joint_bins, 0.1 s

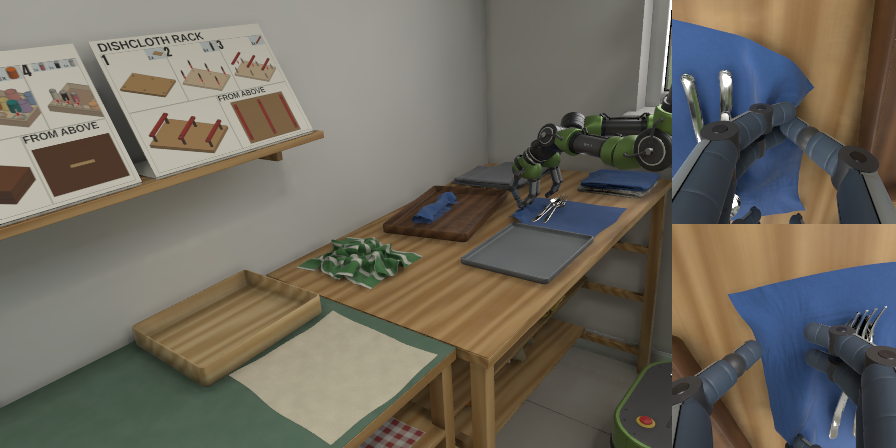R joints -20 6 85 -19 -49 -153, 574 -78 45, 11 -1 -99, -99 0 -11, 34, tips 0 -26 146, 12 24 147, -12 24 147. L joints -23 6 85 -22 -48 -149, 572 60 47, 13 1 -99, 99 0 13, 0, tips 0 6 145, 12 0 146, -12 -5 147. Torso joints 714. Base. Camera -188 1542 635, 70 -63 -35, -70 -71 -12

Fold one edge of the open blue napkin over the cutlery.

130 130 126 132 127 125 80 128 128 128 128 128 128 128 128 128 128 128 128 128 128 128 0 128 128 128 128 128 128 128 128 128 128 128 128 128
